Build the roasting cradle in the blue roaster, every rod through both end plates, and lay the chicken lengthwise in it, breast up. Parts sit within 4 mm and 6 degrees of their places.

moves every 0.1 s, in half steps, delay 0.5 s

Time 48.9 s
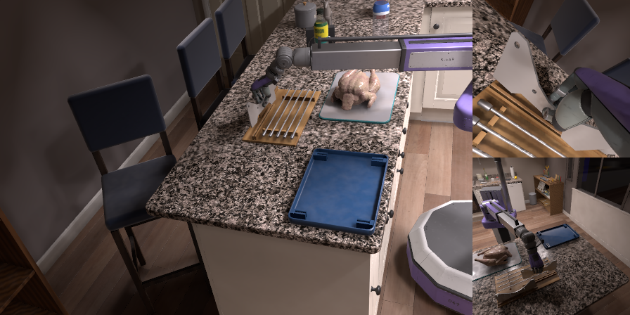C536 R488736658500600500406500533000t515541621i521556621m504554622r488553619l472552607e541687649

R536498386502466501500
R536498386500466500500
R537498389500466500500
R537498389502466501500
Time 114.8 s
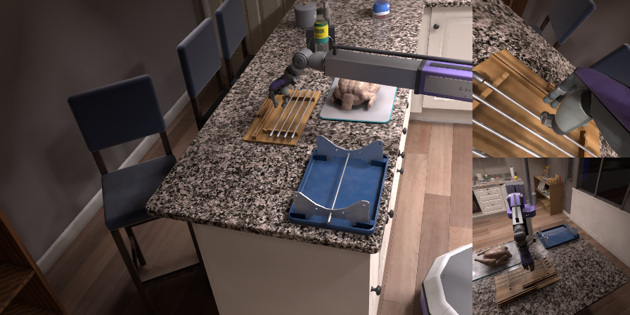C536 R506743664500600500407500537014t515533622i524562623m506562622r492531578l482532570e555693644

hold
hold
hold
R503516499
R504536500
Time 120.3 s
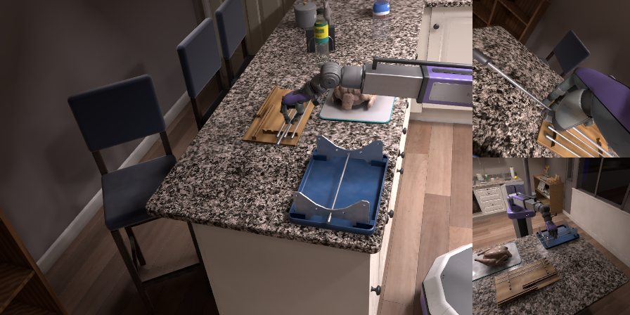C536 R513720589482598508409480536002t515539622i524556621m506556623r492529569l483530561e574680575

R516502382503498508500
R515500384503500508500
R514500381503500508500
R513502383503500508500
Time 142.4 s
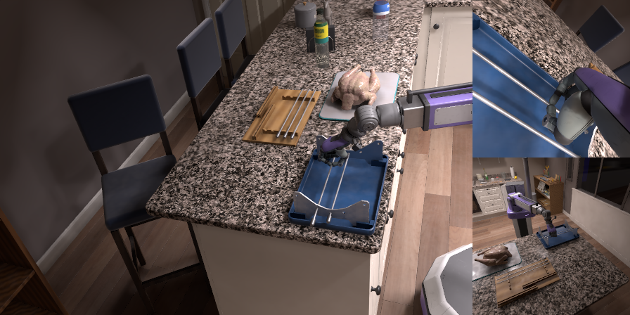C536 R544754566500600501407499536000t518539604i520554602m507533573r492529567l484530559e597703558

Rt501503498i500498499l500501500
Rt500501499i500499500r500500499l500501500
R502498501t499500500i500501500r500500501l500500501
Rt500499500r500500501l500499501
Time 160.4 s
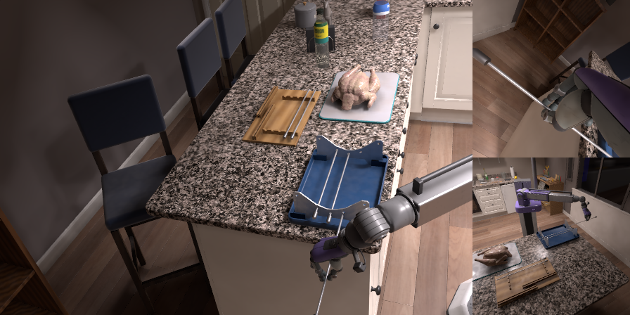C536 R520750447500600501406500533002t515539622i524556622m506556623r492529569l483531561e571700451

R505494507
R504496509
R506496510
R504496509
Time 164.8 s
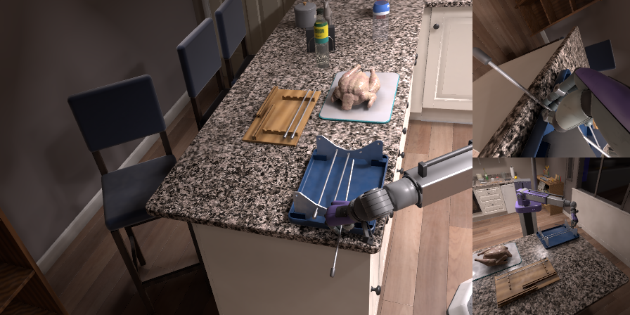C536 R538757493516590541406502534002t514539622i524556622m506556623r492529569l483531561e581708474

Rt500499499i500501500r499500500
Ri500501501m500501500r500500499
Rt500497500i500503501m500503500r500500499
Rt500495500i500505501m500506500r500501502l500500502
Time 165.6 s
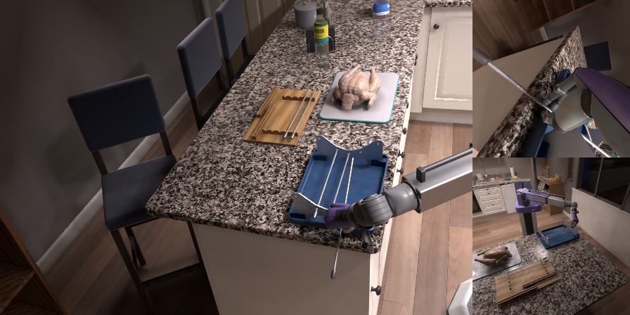C536 R538757493518587546406502534006t515537622i524558622m506557623r492529569l483531561e580709472

Rr499501502l500501503
Rm500499500r499501502
hold
Rl500501502
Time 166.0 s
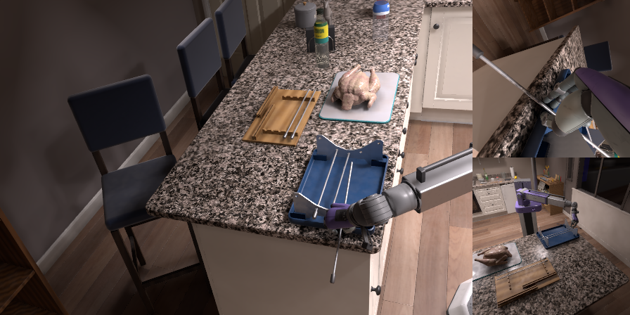C536 R538757493518587546406502534015t514532622i524562623m506563623r492530573l483530565e580709472

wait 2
R498484495l500501501
R496468487
R495450484
R497436487
R502414501
R508400515
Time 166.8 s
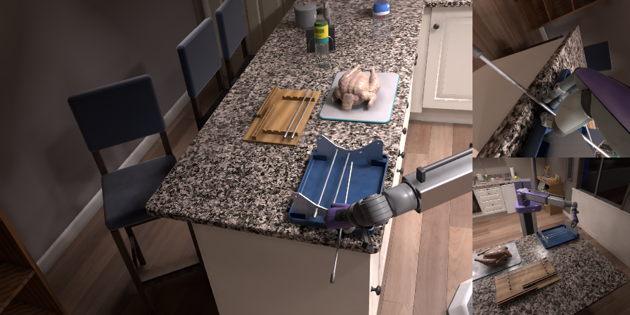C536 R538757493518587546406502534015t514532622i524563623m506562623r491531578l482532570e580709472

R517396536
R525404556
R534430578
R539456590
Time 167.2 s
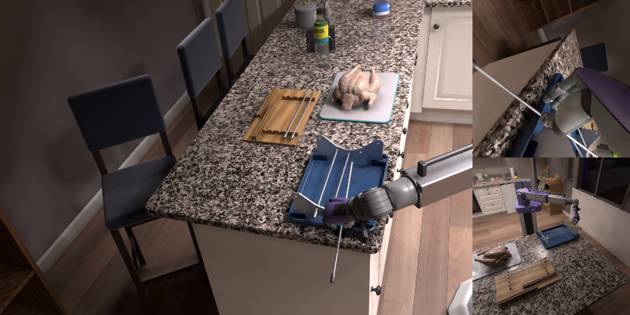C536 R537747490518587546406502534015t514532622i524563623m506562623r491531578l482532570e579702470

R535476581
R526486558
R514494530
R507496513
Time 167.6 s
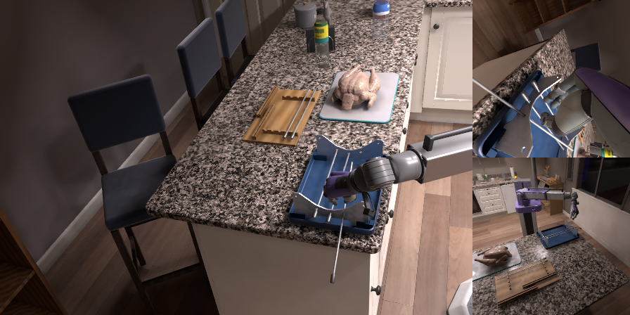C536 R541727500518587545406502534015t514532622i524563623m506562623r491531578l482532570e583684478

hold
hold
hold
Rt501499500i500502500m500500499
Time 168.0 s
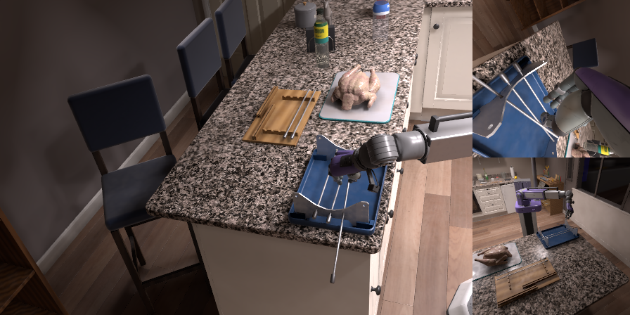C536 R546724512518587545406502534015t514532622i524563623m506562623r491531578l482532570e588681488

Rt500490502i499512501m500496497
Rt500476503i497526500m499483485
Rt500465501i494533497m499479476
Rt501471499i495528495m500483475
Rt501480497i495516495m501490478
Rt500491498
Rm501498494
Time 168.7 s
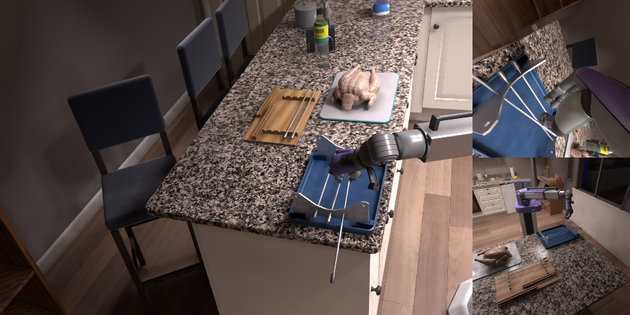C536 R546724512518587546406502534019t515530622i524567623m506561622r491531578l482532570e589681489

Ri499500500
R503506504t500503500i500497501
R504518509499500502500t500507500i500494502
R507534517498502504500t500510500i500491503
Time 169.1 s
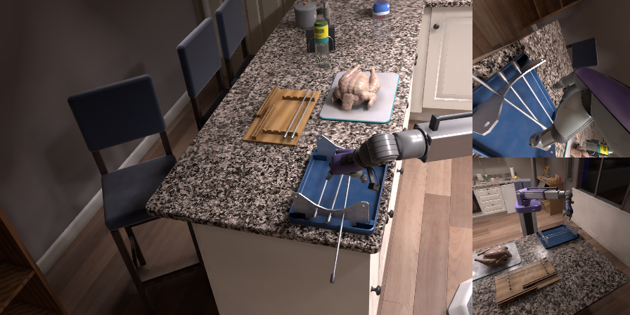C536 R546724512518587546406502534061t515494623i518602619m505538593r491531578l482532570e589681489

R509550522495504504500t500510500i500490503
R510558525495502504500t500509497i499490498
R511556526496502503500t500511489i499490491
R510548523t500510487i500490485
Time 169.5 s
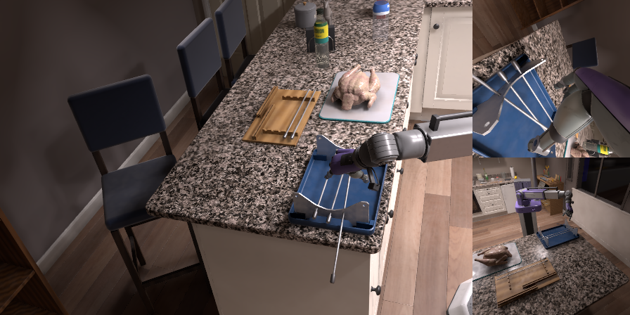C536 R546725513518587546406502534062t515492622i516602619m506536587r491531578l482532570e589683489

R510538519t501508488i502490486
R507526513t501508493i502490492
R505510507t501509495i501490497
Rt501510497i501490499
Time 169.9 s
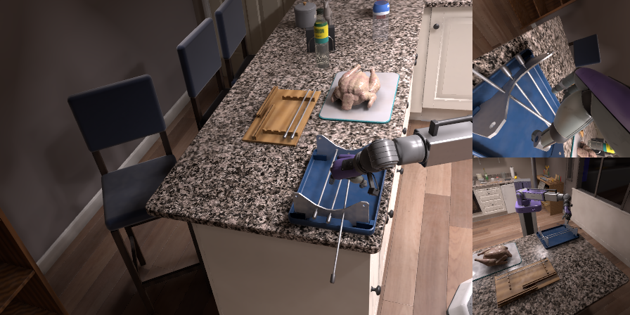C536 R547735517517589543406500535042t515505620i515589621m506536587r491531578l482532570e591691494

R502498501t501510498i501490499
Rt501511499i501495500
Ri500496500
Rt499497499i500498499m500500498r500500498l501500500
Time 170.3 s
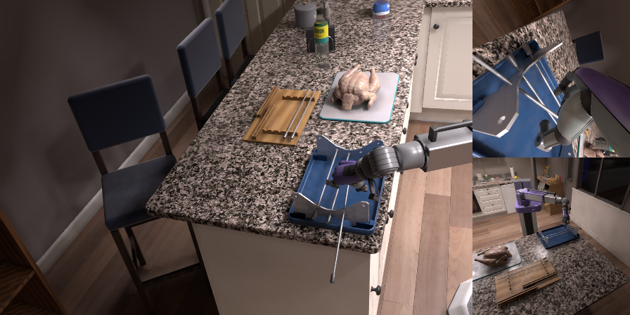C536 R548742520517589543407500536023t516517607i517575606m506536587r491531578l482532570e592696496

Rt499494500i500499500m500500499r500500499l500500501
Rt500498500i500499500
Rt501503500m500500501l500500501
Rt500504500
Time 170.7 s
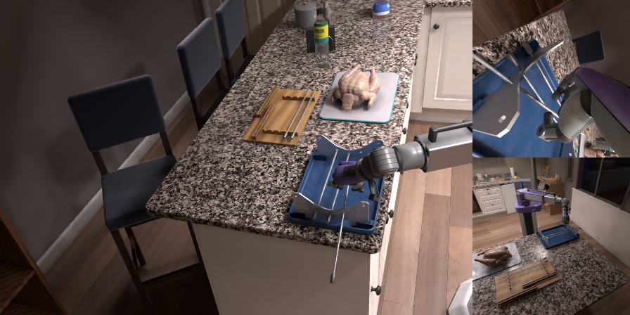C536 R548742520517589543407500536007t517528604i518565605m506536587r491531578l482532570e592696496

Rt500501500i500499500
Rt500502499i501496498m500499498r500499498l501500498
R502500501t500501500i500499500m499500500r500499500l501500500
R503506504i500499500
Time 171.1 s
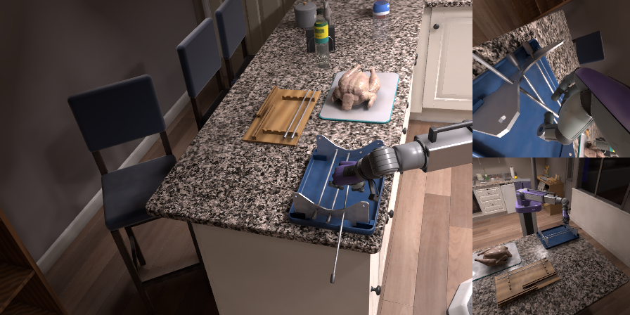C536 R548742520517589543407500536008t517527604i518564605m507536586r491532578l481532570e592696496

R504514509t500501501i499502501m500501501r500500501
R505518512t500501500
R504518509i500501500
R503510506
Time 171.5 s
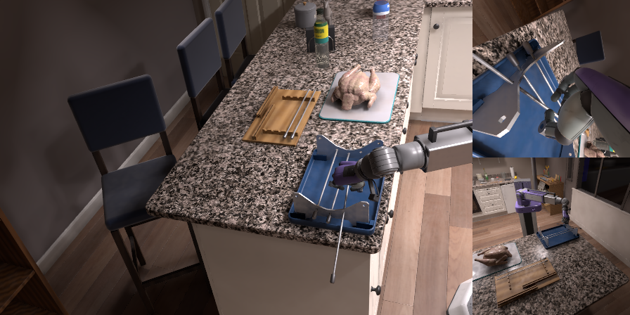C536 R548742520517589543407500536002t517531603i519561604m506536586r491531577l482532569e592696496

Rr500500499
hold
Rt500502500i500498499
Rt500505500i500495499
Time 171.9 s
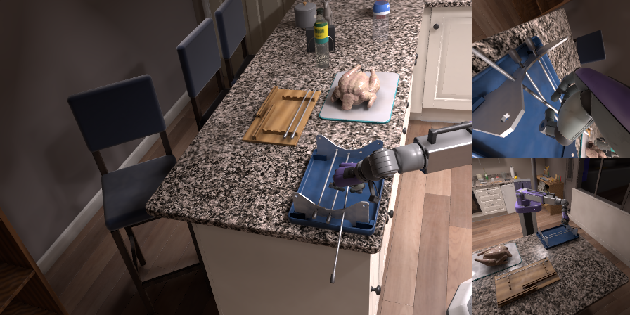C536 R549745521517589543407500536002t517532604i518563605m506536587r491531579l482532570e593698497

hold
Ri500496499
Rt500502500i501496499
Ri501496499
Rt500502500i500496499
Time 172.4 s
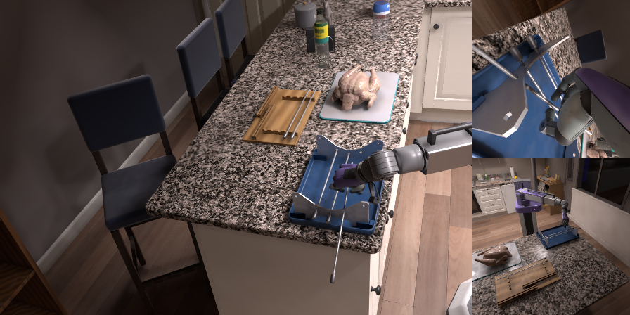C536 R549746522517589543407500536001t517533604i518562604m506536587r491531578l482532570e593699498

Rt500500499i500499499
R502498501t501502497i501498498m500498496r500499496l501500498
Rl502499496
Rt500504499i500497499m500498496r500499496
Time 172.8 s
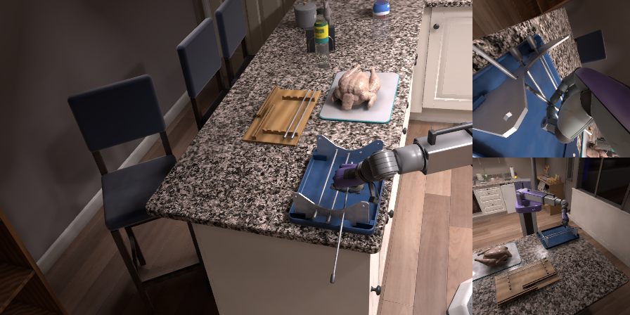C536 R549746522517589543407500536000t517538604i519556603m506536587r491531578l482532570e593699498

Rm500498496r500499496l502499496
Rm500498496r500499496l501499496
Ri501496498m500499496r500499496
Rm500499496r500499496l501500498
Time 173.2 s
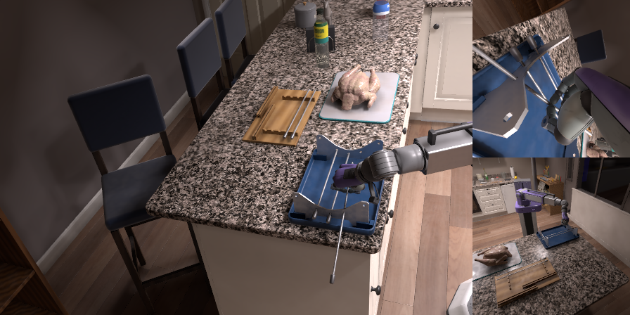C536 R549746522517589543407500536000t518538603i520555602m506535585r491531577l482532569e593699497

Rt501504498m500499496r500499496l501501498
hold
Rm500500497r500500496l500501499
hold
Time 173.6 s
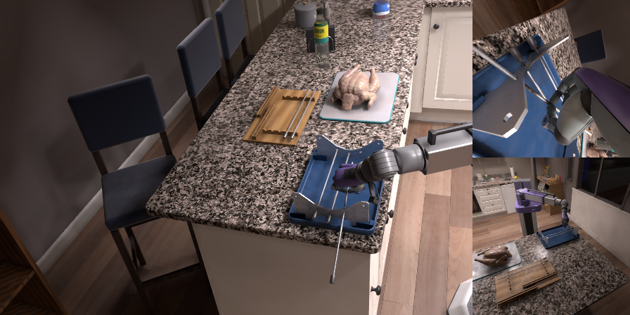C536 R549746522517589543407500536000t517539604i519555603m507533580r491530573l483530564e593699497

hold
R502500501496500503500
R503502504491500504500m500500499r500500497l501500500
R503504506487500507500
R503506506485500508500
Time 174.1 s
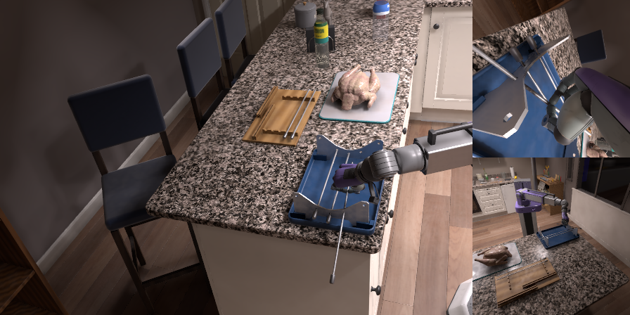C536 R549746522517589543407500536000t518539604i520554602m507532574r492529568l483531559e593699497

R504508505483500507500
R504510505481500506500
R503510506481500506500
R503508506483500507500
R505508512483500507500
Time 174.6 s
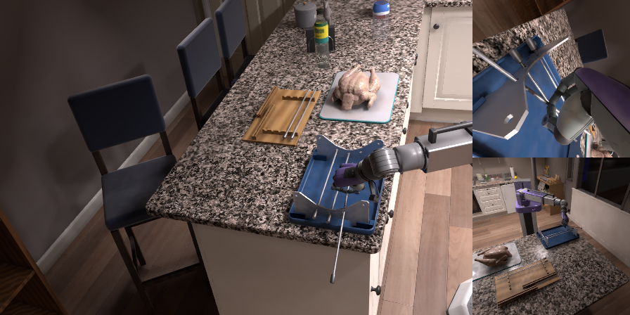C536 R549747522514592538407500536000t518539603i520554602m507533573r492529567l483531559e595699501

R509508518483502507500
R517508536482502509500
R526508558480500508500
R533508576480500508500
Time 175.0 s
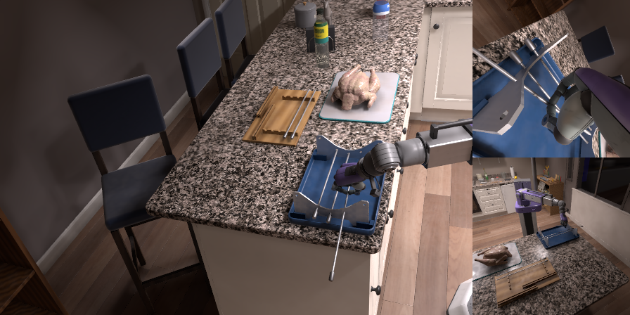C536 R549749522511596528407500536000t518539603i520554602m507533573r492529567l483531559e596699505

R533508580480500508500
R533508576486500506500
R533510576488500505500
R530508569
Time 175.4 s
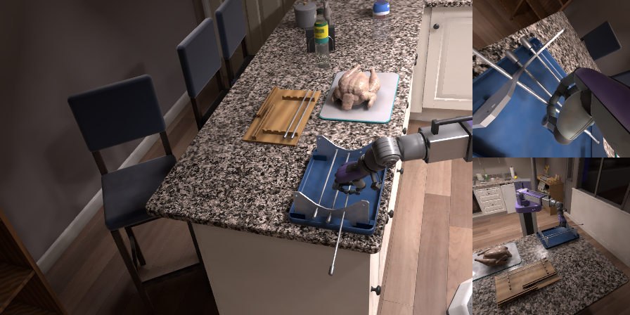C536 R550751525506598516407500537000t518539603i520554602m507533573r492529567l483531558e600700512

R524502558496500503500
R515498537
R509498518
hold
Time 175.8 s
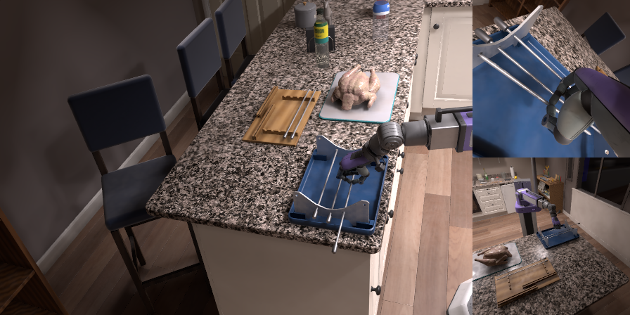C536 R557753541501600503407500536000t518539604i520554602m507533573r492529567l483531558e609702532

hold
hold
R505498503
R507498508498502499500
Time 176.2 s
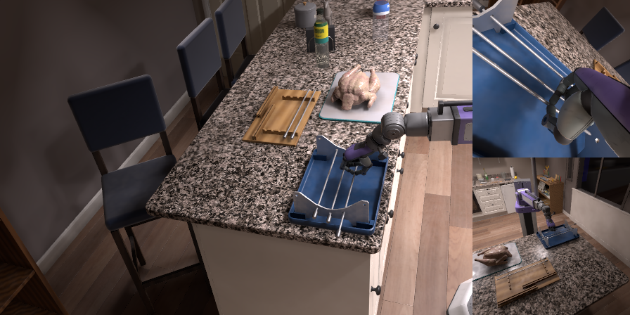C536 R560754551499600500407500536000t518539604i520554602m507533573r492529567l483531558e612703539

R510498516
R511498526
R514498530
R513498527
R510498516
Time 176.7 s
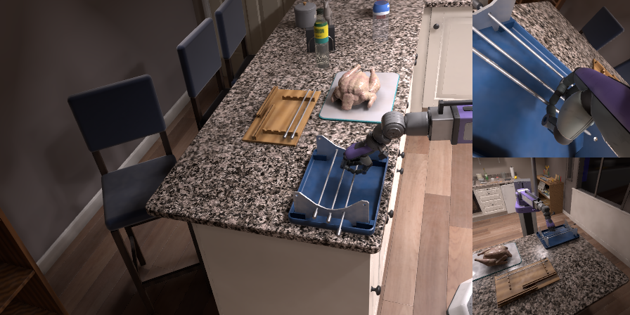C536 R561754551500600500407500537000t518539604i520554602m507533573r492529567l483531558e613703539

Rt500505497i500497499r500501498
hold
R502498501
hold
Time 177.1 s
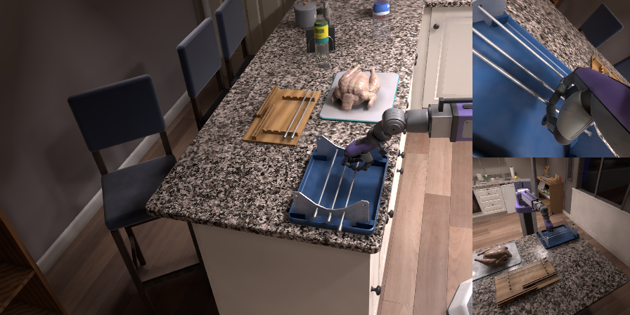C536 R563754556500600499407500537000t518539604i520554602m507533573r492529567l483531558e614703543

R504498509502500501500
R510498521504500500500
R515498532508500497500
R516498535508500497500
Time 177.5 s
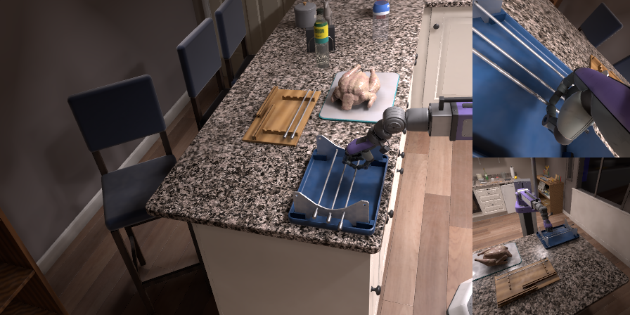C536 R563754557500600499407500537000t518539604i520554603m507532573r492529566l483531558e615703544

R514498530506500497500
hold
Rt500502498i500499499r500500499
Rt500500499i500500499r500500501l501500500
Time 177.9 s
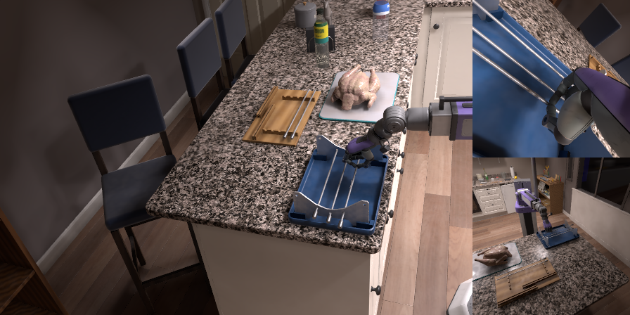C536 R564754559500600501407500537000t518539604i520554603m507532573r492529566l483531558e615703545

Rt500499500i500501500r499500500l500500499
Rt500499500r500500499l499500500
Rt500498500i500502501r500500499l500500501
Rt500496501i499505501m500501503r500500503l500500502
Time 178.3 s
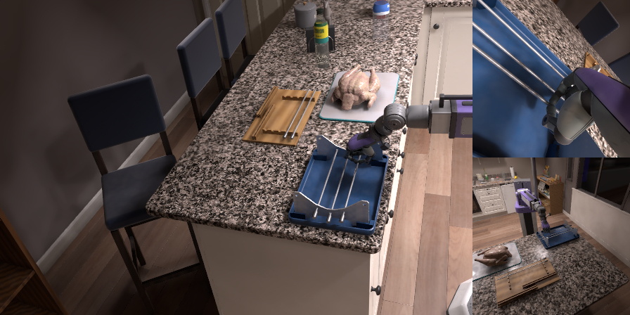C536 R566754564502600505407500537000t518539604i520554603m507532573r492529566l483531558e616703547

Rt500493501i499508502m500502506r499501505l500501508
Rr499501506l500501506
Rt500498500i499504501r499502505
Rm500501503r500501503l500500505
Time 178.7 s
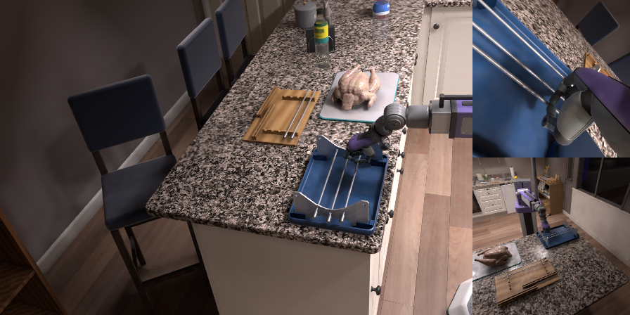C536 R566754564502600505407500537000t518538604i520554603m507532573r492529566l483531558e616703547

Rm500501503r500501503l500500505
Rm500501503
Rm500501503r500500502
Rm500501503l500501502
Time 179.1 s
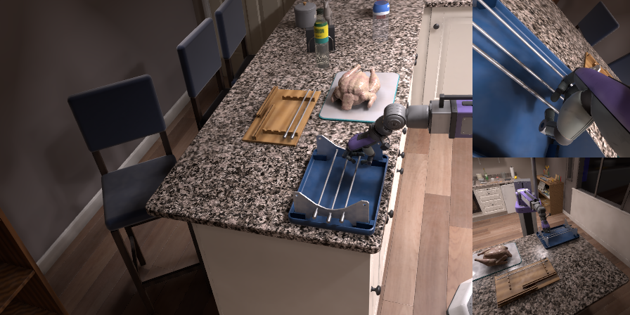C536 R566754564502600505407500537002t517532604i519562605m507534579r491531573l482531564e616703547

hold
Rm499501502
Rm499500502
R502496501
R502482501m500500502
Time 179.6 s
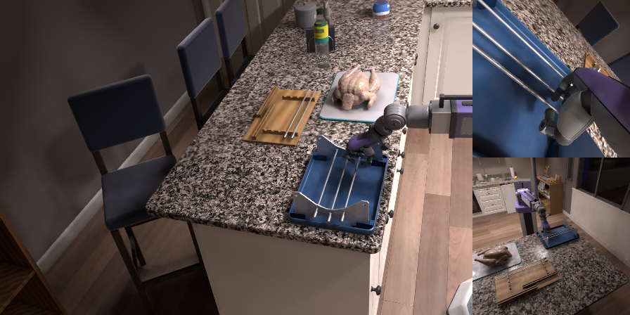C536 R566754564502600505407500537002t518532604i518563605m507536584r491531578l482532570e616703547

R503464499
R503444499
R501432498
R501414498
R501406498
R503416499
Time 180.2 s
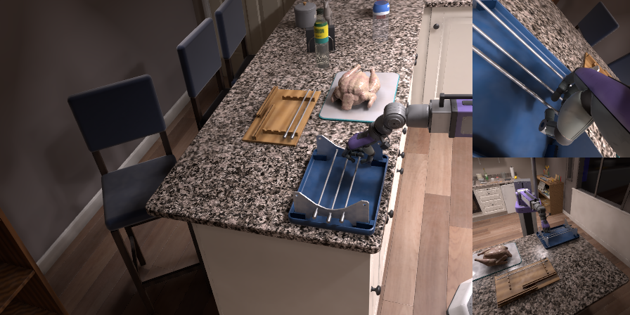C536 R566752564502600505407500537002t518532604i518563605m506536586r491531578l482532570e616702547

R502438501
R502466501
hold
hold
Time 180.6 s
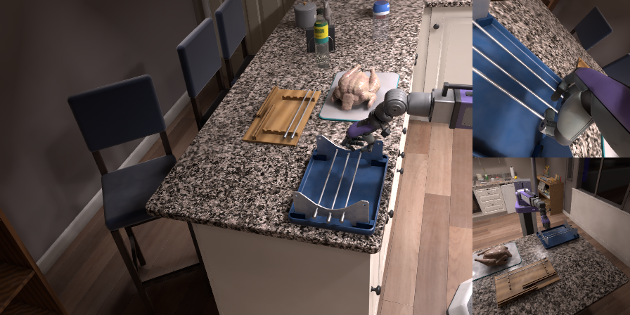C536 R565736563502600505407500537002t518532604i518563605m506536587r491531578l482532570e616688547

hold
Rt500499501i500501502
Rt501493508i499510510m499506511
Rt501481514i501524515m499520526
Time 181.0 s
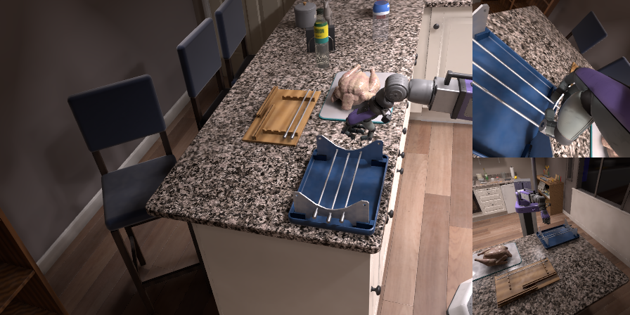C536 R565728563502600505407500537002t518532604i518563605m506536587r491531578l482532570e616682547

Rt499468515i504534511m498547533
Rt497467510i504526504m500555524
Rt499477503i505515499m501540510
Rt500489500i503506499m502526501
Rt499496499i502503499
Rt498498500
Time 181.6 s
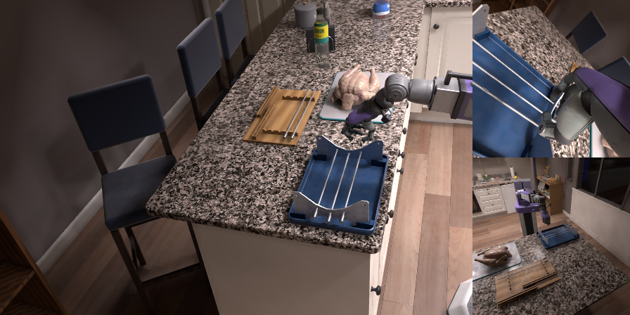C536 R565728563502600505407500537030t518520616i518581619m505549607r491531578l482532570e615682547

R501498512t498505500i500498501m500495499
R496498529t499509500i500494502m500490499
R489500555499500502500t500511500i500491503m500489500
R482500583t500511500i500490502m500490500
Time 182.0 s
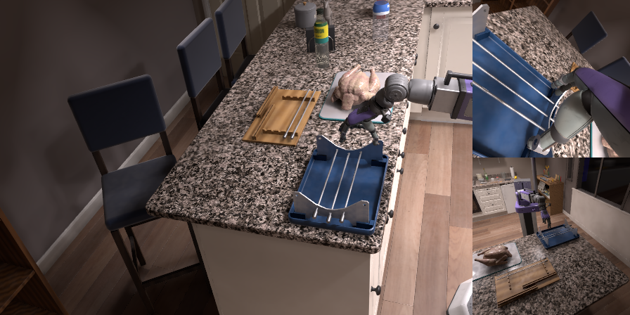C536 R565728563502600505407500537093t517491622i524603619m506601624r491531578l482532570e615682547

R477502605t500511500i500490502m500490500
R476502616497500501500t500511500i500490501m500490500
R474504620t500509500i500490501m500489500
R476506620t500506500i500490500m500489500
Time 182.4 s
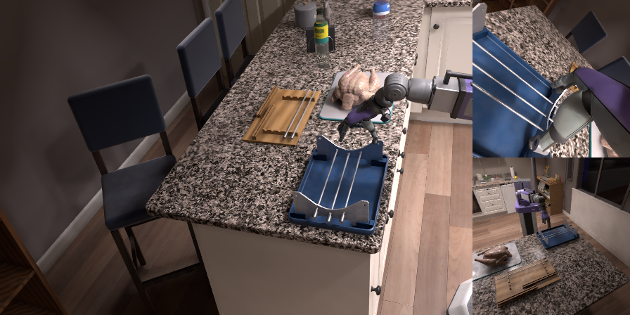C536 R565728565502600505407500537090t515495622i524601620m506599623r491531578l482532570e615682549

R474512620499502502500t500505500i500490500m500489500
R476514616t500505500i500490500m500489500
R476520616t500506500i500490500m500489500
R476524616499500502500t500507500i500490500m500495500
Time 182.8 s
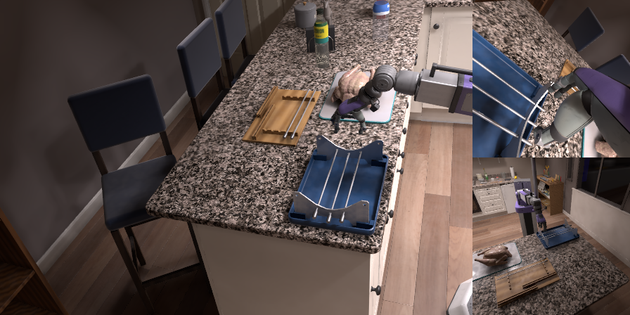C536 R560728586502600503407500537060t515510622i524586623m506584623r491531578l482532570e608682570

R477528614t500507500m500495500
R475528613499500502500t500508500i500494500m500496500
R476532612t500509500
R478532608t500503499i500497499m500498499
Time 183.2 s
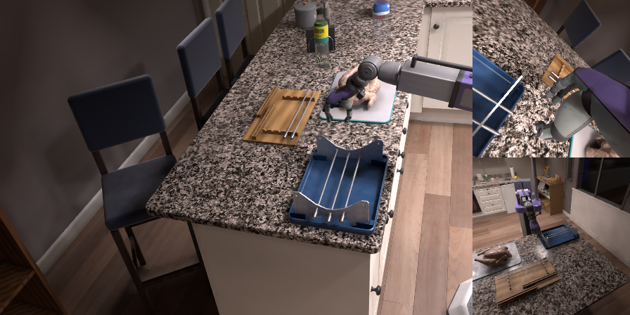C536 R555731606501600502407500537041t515517622i524575623m506572623r491531578l482532570e603683585

R482528592499502502500t500507498i499495499m500496499r500499496l501500498
R487520570t500502500i500499500m500500501r499500500l500500501
R493510544t500501500i500502500m500501500r500500501
R497502519t500505499i500499500m500498499r500499498l501500499
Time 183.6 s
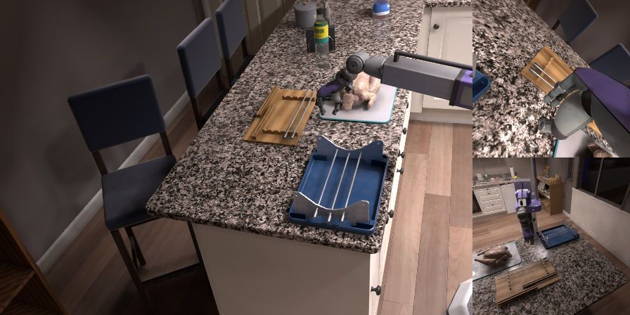C536 R549736628501600501407500537024t515525622i524565623m506564623r491531578l482532570e597688606

Rt500501500i500501500m500501500r501500500l501501501
Rr500500501
hold
hold
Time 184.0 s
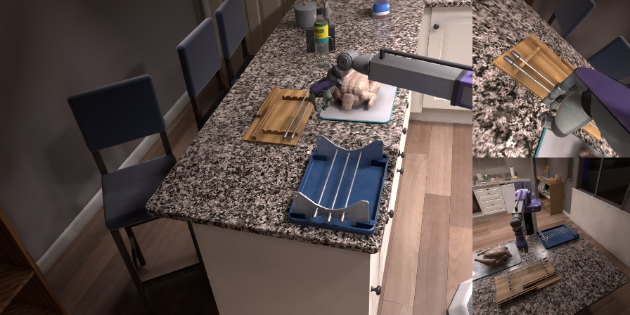C536 R545742647500600500407501538013t515532621i523560622m506560623r491531576l482532569e591693623

Rr500500499
Rr500500499
R503496499
hold
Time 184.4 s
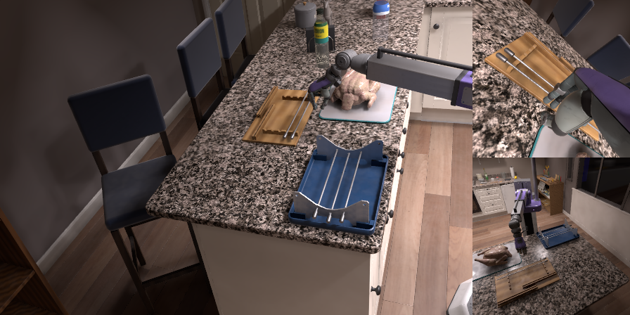C536 R544743649500600500407500538014t515533621i523562623m506562623r491531579l482532570e591693625

hold
R503498499
hold
B501500500
B508503500
B522507500
B536512500
B545515500
B546515500
B541513500
B529509500
